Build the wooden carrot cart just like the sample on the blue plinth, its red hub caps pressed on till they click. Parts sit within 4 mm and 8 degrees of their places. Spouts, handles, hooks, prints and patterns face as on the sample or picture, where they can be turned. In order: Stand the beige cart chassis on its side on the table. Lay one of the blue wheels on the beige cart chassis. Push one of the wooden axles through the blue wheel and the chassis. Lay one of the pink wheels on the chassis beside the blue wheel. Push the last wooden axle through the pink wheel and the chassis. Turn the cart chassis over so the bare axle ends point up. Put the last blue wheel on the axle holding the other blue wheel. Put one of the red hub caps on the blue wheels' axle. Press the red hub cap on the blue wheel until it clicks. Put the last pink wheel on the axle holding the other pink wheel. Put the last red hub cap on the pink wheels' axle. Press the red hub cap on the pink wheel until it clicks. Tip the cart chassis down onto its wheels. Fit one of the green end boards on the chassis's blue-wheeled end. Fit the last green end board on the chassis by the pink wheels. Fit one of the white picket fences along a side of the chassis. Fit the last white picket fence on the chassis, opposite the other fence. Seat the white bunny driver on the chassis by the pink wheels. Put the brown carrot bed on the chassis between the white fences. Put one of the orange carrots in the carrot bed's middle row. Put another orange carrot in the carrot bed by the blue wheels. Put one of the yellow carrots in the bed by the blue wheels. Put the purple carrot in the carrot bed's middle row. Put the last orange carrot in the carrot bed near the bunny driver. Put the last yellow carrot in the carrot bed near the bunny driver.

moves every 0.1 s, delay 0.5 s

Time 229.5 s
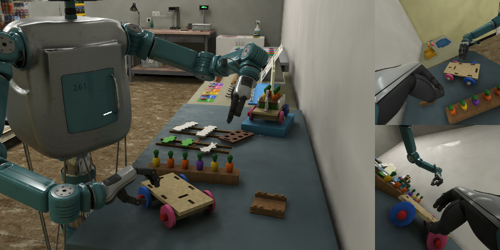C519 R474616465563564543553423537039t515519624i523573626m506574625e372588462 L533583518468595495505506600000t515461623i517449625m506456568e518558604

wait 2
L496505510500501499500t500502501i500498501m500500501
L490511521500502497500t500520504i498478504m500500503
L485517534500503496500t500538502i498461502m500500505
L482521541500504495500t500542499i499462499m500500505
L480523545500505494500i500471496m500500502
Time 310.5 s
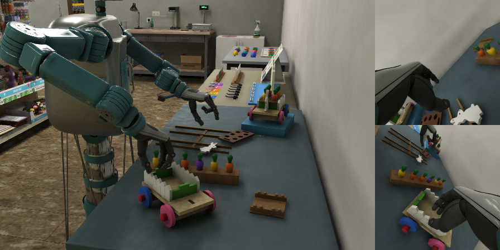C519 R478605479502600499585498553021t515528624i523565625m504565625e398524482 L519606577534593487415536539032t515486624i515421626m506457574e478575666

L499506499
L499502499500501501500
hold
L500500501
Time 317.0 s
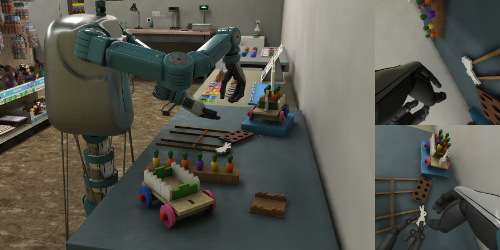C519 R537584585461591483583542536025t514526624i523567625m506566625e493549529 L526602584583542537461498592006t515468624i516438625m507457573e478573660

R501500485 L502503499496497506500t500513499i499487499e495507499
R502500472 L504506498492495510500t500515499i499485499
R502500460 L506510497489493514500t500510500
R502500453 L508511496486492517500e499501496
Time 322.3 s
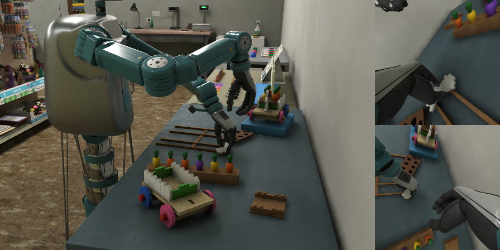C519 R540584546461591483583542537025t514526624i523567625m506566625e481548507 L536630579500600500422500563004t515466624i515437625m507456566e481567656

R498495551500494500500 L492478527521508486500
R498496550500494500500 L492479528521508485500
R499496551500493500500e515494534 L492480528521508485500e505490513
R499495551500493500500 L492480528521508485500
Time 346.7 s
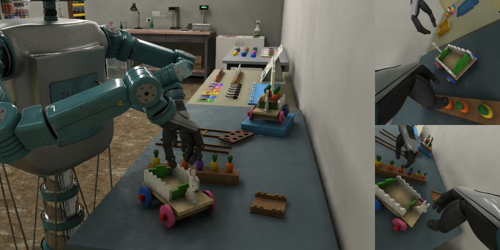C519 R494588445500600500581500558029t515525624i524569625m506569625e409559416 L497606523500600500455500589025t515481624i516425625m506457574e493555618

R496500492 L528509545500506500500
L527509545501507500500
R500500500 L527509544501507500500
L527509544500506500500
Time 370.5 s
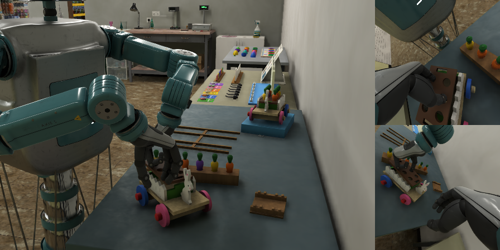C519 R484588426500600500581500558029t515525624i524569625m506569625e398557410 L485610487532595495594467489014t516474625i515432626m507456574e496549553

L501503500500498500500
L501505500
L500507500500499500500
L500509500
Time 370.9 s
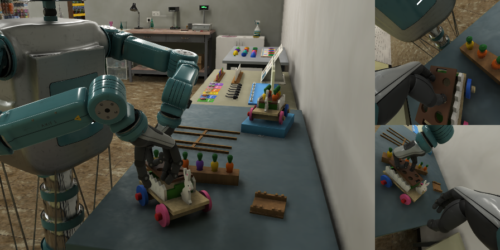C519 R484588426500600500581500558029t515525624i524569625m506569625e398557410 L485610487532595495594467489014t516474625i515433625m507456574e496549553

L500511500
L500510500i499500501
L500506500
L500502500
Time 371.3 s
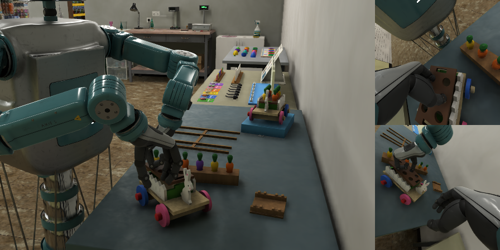C519 R484588426500600500581500558029t515525624i524569625m506569625e398557410 L486612487532595496594467491014t516474625i515433625m507456574e496550553

Li501501500
hold
Lm499500501
hold
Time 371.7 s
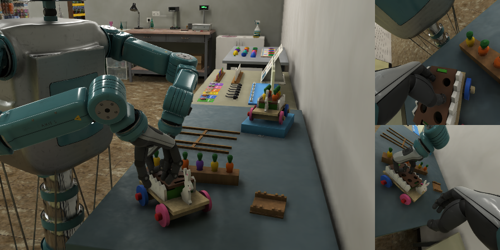C519 R484588426500600500581500558029t515525624i524569625m506569625e398557410 L486615487532595496594467491014t516474625i515432626m507456574e495552553

L500501500
hold
hold
hold
L500499500500501503500t500502500i500498500
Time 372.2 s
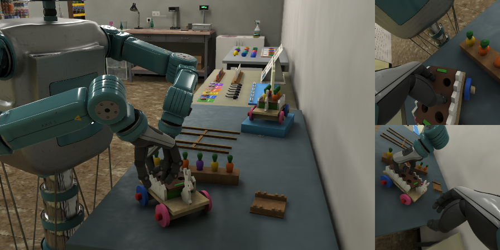C519 R484588426500600500581500558029t515525624i524569625m506569625e398557410 L486615487532595496594468491014t516474625i516432626m506457574e495552553

L500499500501502507500
L500498500502502509500t500503500i500497500
L499498500502502509500t500501500i499499499
L499498500502502509500t500503500i499498500
L499498500502502509500t500502500
L500498500502502509500t500503500i500497500
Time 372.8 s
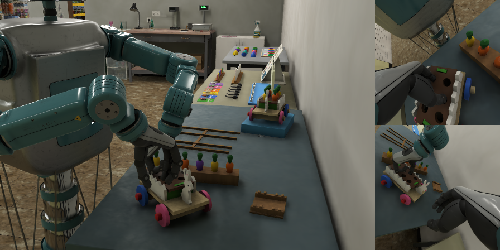C519 R484588426500600500581500558029t515525624i524569625m506569625e398557410 L485615487530595495595470490015t515475625i516432626m506457575e495552552

L500498500501502509500t500501500i500499500
L500498500501502509500t500503500i500497500
L499498500502502508500t500503500
L499499500501501505500
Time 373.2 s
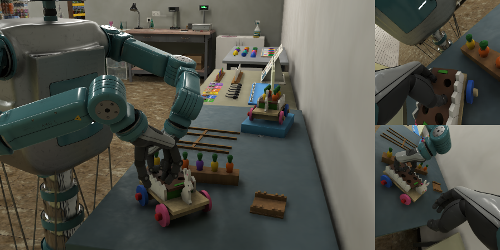C519 R484588426500600500581500558029t515525624i524569625m506569625e398557410 L485615487518598497598482487018t515477625i515430625m506456575e494554551

hold
hold
hold
hold
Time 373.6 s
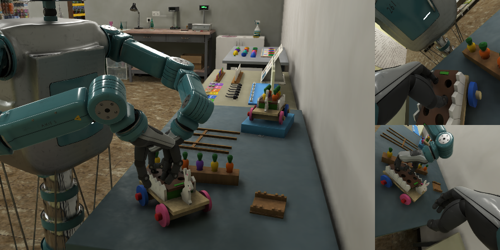C519 R484588426500600500581500558029t515525624i524569625m506569625e398557410 L484614487504600499599495484022t515479625i515427626m506456575e492555548

hold
hold
L500493500
L500485500t500496500i500504500
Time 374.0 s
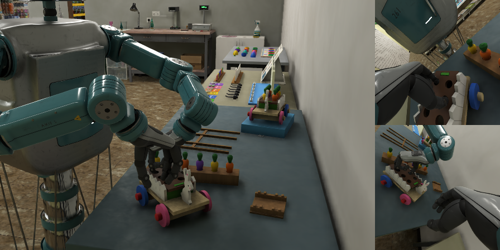C519 R484588426500600500581500558029t515525624i524569625m506569625e398557410 L484614487500600499599500483025t515481624i515426626m506456575e491555546

L501476503t500494500i500507500e508486505
L503472509501498500500t500494500
L510481524500494500500t500498499i500504499
L516495541500491501500t500494499i500507498m501500498
L520503550500489501500t500498500i500501500m501500500
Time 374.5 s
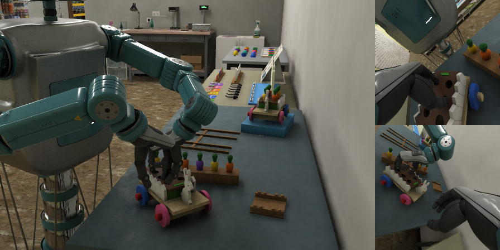C519 R484588426500600500581500558029t515525624i524569625m506569625e398557410 L484613487500600499599500483025t515481624i515426626m506456575e491555547

L521504550500489500500e514502557
L520504549501489500500m500500501e509499557
L519504547501489501500t500501500e505499552
L514503536500492501500
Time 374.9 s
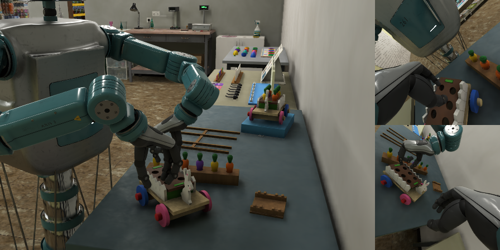C519 R484588426500600501581500558029t515525624i524569625m506569625e398557410 L486603494501600499599499489016t515475624i516433625m506457575e498551559

L509502522500495500500
L503501509
hold
hold
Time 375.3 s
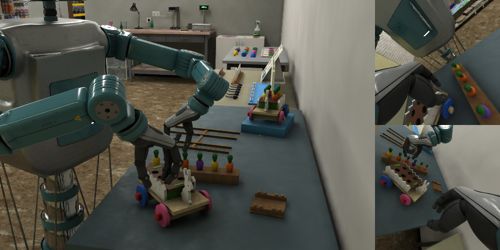C519 R484588426500600501581500558029t515525624i524569625m506569625e398558410 L495605516500600500600500505013t515473624i516433626m507457574e502551583

hold
hold
hold
hold
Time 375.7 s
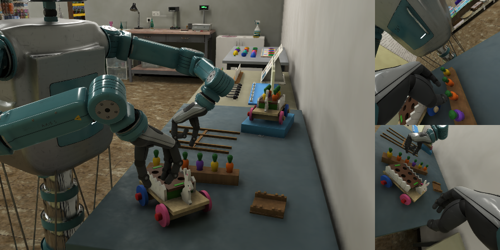C519 R484588426500600500581500558029t515525624i524569625m506569625e398558410 L498605524500600500599500512014t515474624i516433626m507457574e502552590

L501507500
L501514500
L500519500
L499518500
L499513500
L500507500
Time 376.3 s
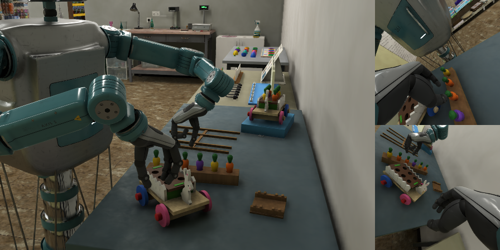C519 R484588426500600500581500558029t515525624i524569625m506569625e398558410 L498606524500600500599500512014t515474624i516433626m507457574e502552589

hold
L500501500
Lt500498500i499503500
Lt500495500i500506500
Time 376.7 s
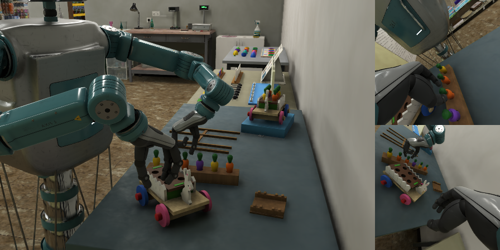C519 R484588426500600500581500558029t515525624i524569625m506569625e398558410 L498613524500600500599500512014t515474624i516433626m507457574e501555589

Li500506500
Lt500496500i501506500
Lt500496500i501506500
Lt500501500i500503499
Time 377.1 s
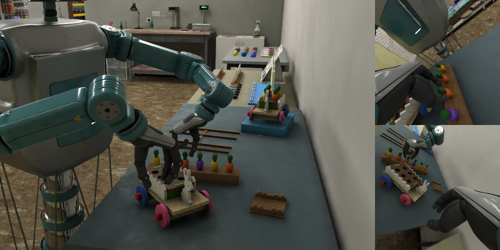C519 R484588426500600500581500558029t515525624i524569625m506569625e398558410 L498614524500600500599500512014t515474624i516433626m507457574e501556588

Lt500497499i500505498m500500499
Lt501492498i501508497m500500497
Lt501488497i501509497
Lt501489497m500500497
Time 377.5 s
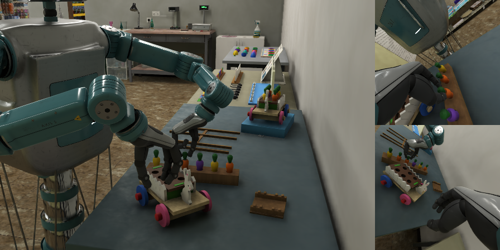C519 R484588426500600500581500558029t515525624i524569625m506569625e398558410 L498614524500600500599500512006t515469624i516440626m507457574e501556588

Lt501489497i502510497m500500497
Lm500500497
Lm500500497
hold
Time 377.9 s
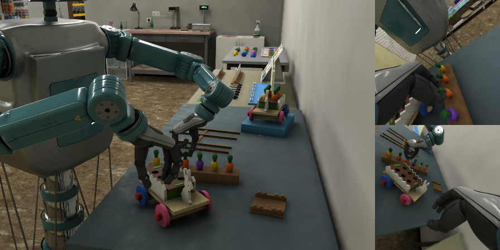C519 R484588426500600500581500558029t515525624i524569625m506569625e398558410 L498614524500600500599500512005t515469624i516442625m507456572e501556588

L500496500m500500497
L500489500
L500479499m500500497
L499469496e504484499
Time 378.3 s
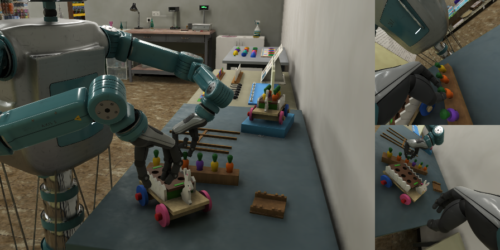C519 R484588426500600500581500558029t515525624i524569625m506569625e398558410 L498614524500600500599500512004t515469624i516442626m507456569e501556588

L498459492500499500500m500499498
L497452487500498500500
L496452479500497500500
L494457471500496500500
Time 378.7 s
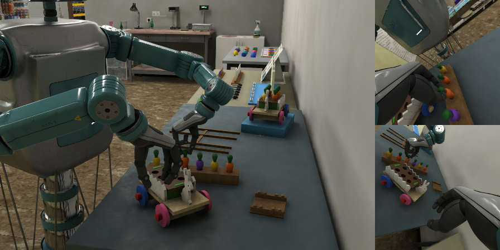C519 R484588426500600500581500558029t515525624i524569625m506569625e398558410 L498611524500600500599500512005t515469624i516442626m507456566e501555589

L492469461500495501500e501484467
L490484452500493500500e498489460
L489498448500493500500e494495456
L489509448500493500500
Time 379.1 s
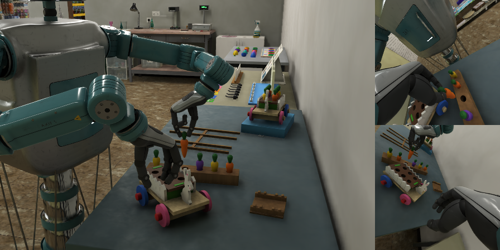C519 R484588426500600500581500558029t515525624i524569625m506569625e398558410 L497591518501600500599499514005t515469624i516442626m507455564e504546585

L491518458499494499500
L494524472499496499500
L498522486
L500514495499499500500
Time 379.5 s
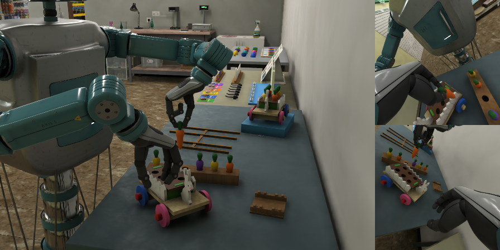C519 R484588426500600500581500558029t515525624i524569625m506569625e398558410 L493583499500600500597500523005t515469624i516442626m507455564e503541569

L500506499
L500502500
hold
hold
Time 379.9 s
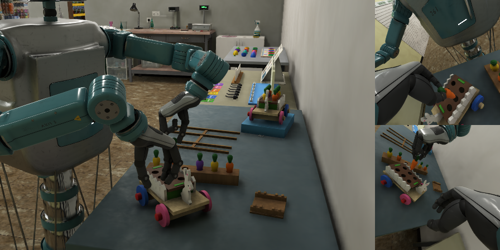C519 R484588426500600500581500558029t515525624i524569625m506569625e398558410 L490591486500600500596500529005t515469624i516442626m507455564e499545558

hold
hold
hold
hold
L500501500
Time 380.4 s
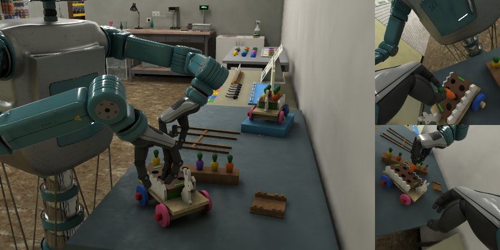C519 R484588426500600500581500558029t515525624i524569625m506569625e398558410 L491592486501600499596500529005t515469624i516442626m507455564e499546558

L500503501500500501500
L500506501t502489497i501510497m500500499
L501508500
L500510500
L499513500
L500514500
L500513500
L500510500
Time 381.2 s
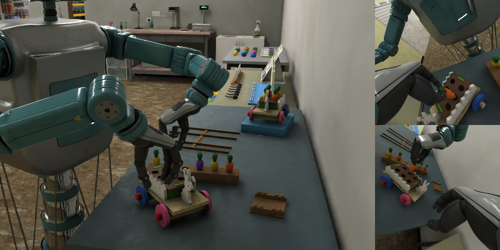C519 R484588426500600500581500558029t515525624i524569625m506569625e398558410 L490594486500600499596501529005t515469624i516442626m507455563e499546558

L500506500
hold
hold
L500500500
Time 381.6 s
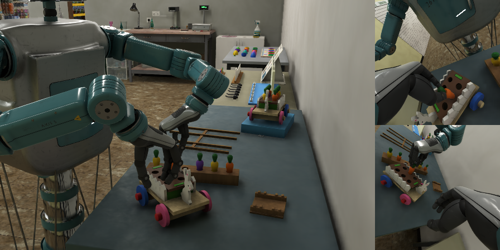C519 R484588426500600500581500558029t515525624i524569625m506569625e398558410 L491599486500600499596501529005t516468624i516442626m507455563e498550558

hold
hold
hold
hold
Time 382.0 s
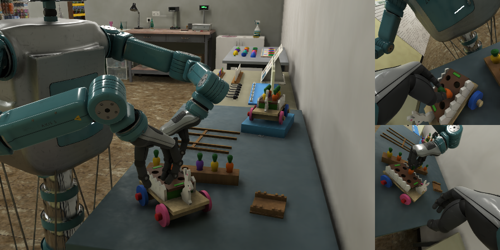C519 R484588426500600500581500558029t515525624i524569625m506569625e398558410 L491602486500600499596501529005t516468624i516441626m507455563e498551558

Lt501495499i501505499
Lt500499500i500501500
Lt500501500i500499500
Lt500502500i500499500
Lt500502500i500498500
Lt500503500i499497500
Lt500505500i499492499m500501504
Lt500503500i500494499
Lt500501500m500501508
Li500499500
Lm499499504
Lm499500502
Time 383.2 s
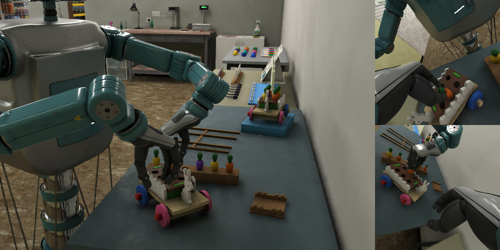C519 R484588426500600500581500558029t515525624i524569625m506569625e398558410 L491602486500600499596500529010t516472624i516439626m507455563e498551558

L500497500m500500502
L500490500m500500502
L500483503m500500502e504489504
L499478509500501500500e506487510
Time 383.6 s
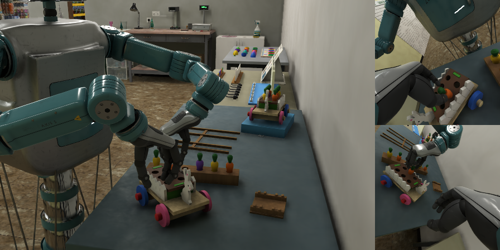C519 R484588426500600500581500558029t515525624i524569625m506569625e398558410 L491602486500600499596500529015t516474624i516433625m507457570e498551558

L498485522500503500500e508494522
L496501539500505500500e510503536
L495515550500506500500e509509545
L495519553501507500500
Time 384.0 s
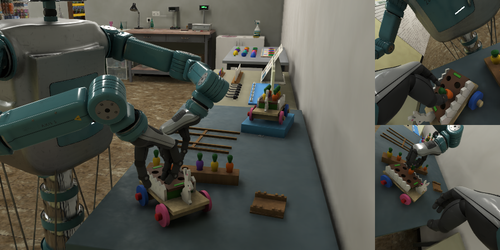C519 R484588426500600500581500558029t515525624i524569625m506569625e398558410 L491599486500600499596500529015t516474624i515432625m506457573e499548558

L495518553501507501500
L495518552501507501500
L495516544501506500500
L497511530501504500500
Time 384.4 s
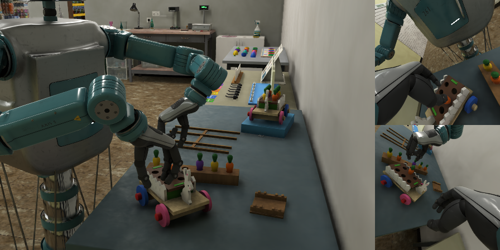C519 R484588426500600501581500558029t515525624i524569625m506569625e398558410 L490595495500600499597500525015t516474624i515432625m506457574e501547567

L498505516
L499502506500501500500
L500501500500501500500
L501500499
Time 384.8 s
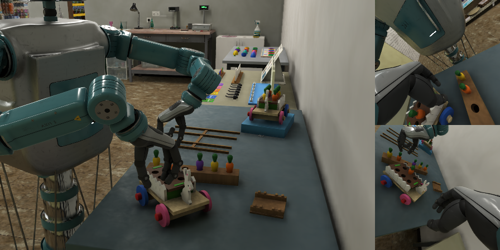C519 R484588426500600500581500558029t515525624i524569625m506569625e398558410 L487603520500600500599500515015t516474624i515432625m506457574e502552591

hold
hold
hold
hold
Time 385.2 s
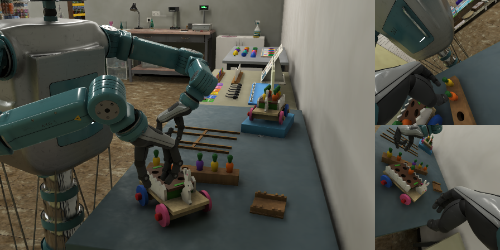C519 R484588426500600500581500558029t515525624i524569625m506569625e398558410 L486605526500600500599500512015t516474624i515432625m506457574e501553594

L500507500
L499514499e499503499
L499518499e499505498
L500518500e499506498
L500514500
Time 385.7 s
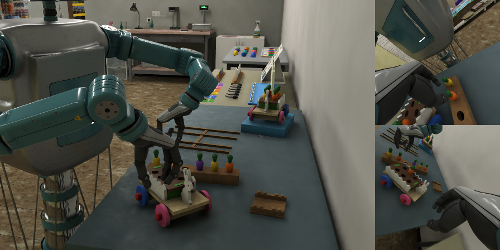C519 R484588426500600500581500558029t515525624i524569625m506569625e398558410 L486605526500600500599500511015t516474624i515432625m506457574e501553594

L500508500
hold
hold
Lt500497500i500503500
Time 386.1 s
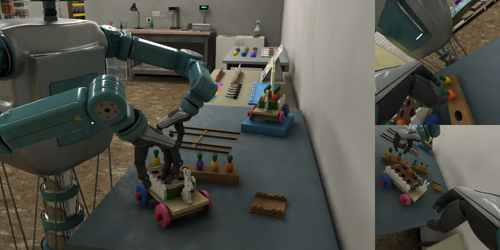C519 R484588426500600500581500558029t515525624i524569625m506569625e398558410 L486611526500600500599500511015t516474624i515432625m506457574e501554593

Lt500495500i500505500
Li500505500
Lt499496500i500505500
Lt499496500i500505500
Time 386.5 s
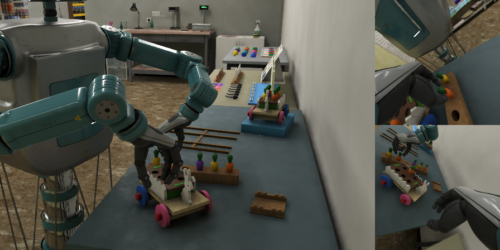C519 R484588426500600500581500558029t515525624i524569625m506569625e398558410 L486614526500600500599500511015t516474624i515432625m506457574e501556593

Lt499496500i500505500
Lt500499499i500502499
Lt501495498i501506498m500500499
Lt501491497i501509497m500500497
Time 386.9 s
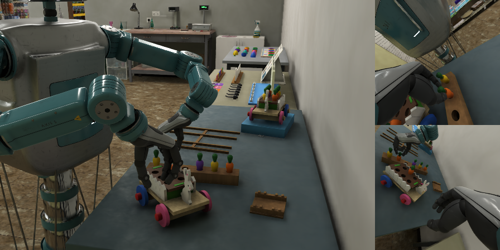C519 R484588426500600500581500558029t515525624i524569625m506569625e398558410 L486614526500600500599500511008t516470624i516437626m506457574e501556593

Lt501489497i501510497
Lm500500497
Lm500500497
Lm500500497
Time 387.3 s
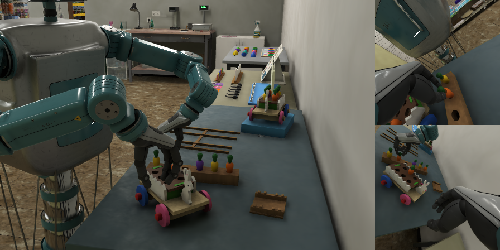C519 R484588426500600500581500558029t515525624i524569625m506569625e398558410 L486614526500600500599500512005t515469624i515440626m506457574e501556593

Lm500500497
hold
Lm500500497
L500497500
L500490500m500500497
L500482499
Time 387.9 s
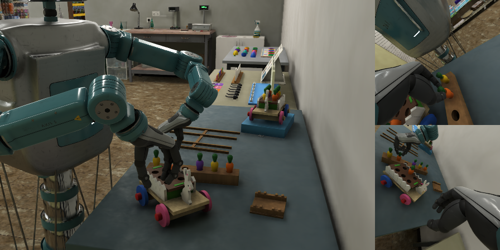C519 R484588426500600500581500558029t515525624i524569625m506569625e398558410 L486614526500600500599500512004t515468624i516441625m506456568e501556593

L499474497
L498466492500499501500m500499498
L497459486500498501500
L494460477500497501500
L492467469500495501500e504484474
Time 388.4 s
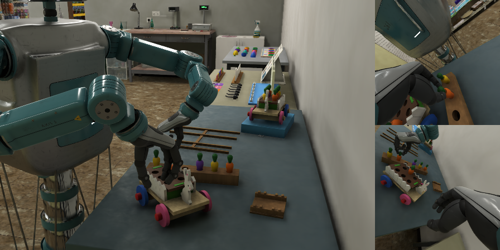C519 R484588426500600500581500558029t515525624i524569625m506569625e398558410 L486612526500600500599500512004t515468624i516441625m506456565e501555593

L490478461500494501500
L489489456500494501500
L488497453499494501500
L489499452499493501500
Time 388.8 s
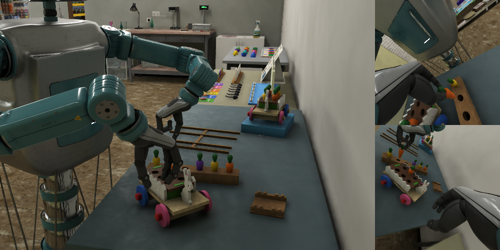C519 R484588426500600500581500558029t515525624i524569625m506569625e398558410 L485599522500600500599500513005t515468624i516441625m506455563e502550591

L490503459499494500500e494499467
L492509471499496500500
L496511484
L499508494499499500500
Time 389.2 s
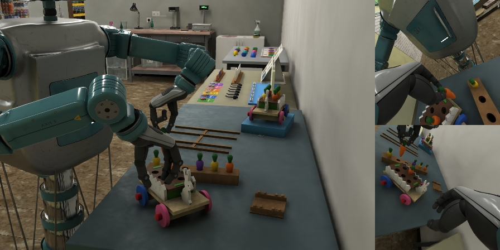C519 R484588426500600500581500558029t515525624i524569625m506569625e398557410 L481588505498600500598502521005t515468624i516441625m506455563e503546574

L500505499500499500500
hold
hold
hold
